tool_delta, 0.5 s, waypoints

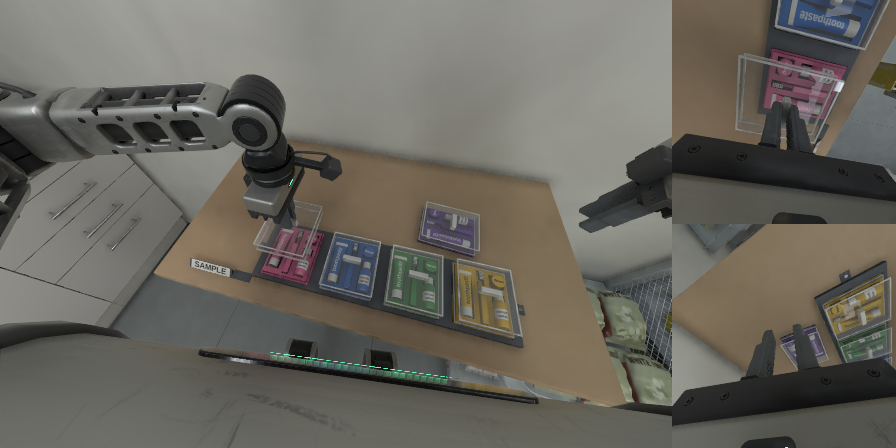R 412 293 208, -15 98 9, -53 0 -85, 24. L -91 349 242, 0 100 1, -26 1 -96, 8. Base. Head 7 56. Camera 431, 0 83 55, 100 0 0

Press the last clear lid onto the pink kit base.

R500500500 L510528514499500499497 B500500500
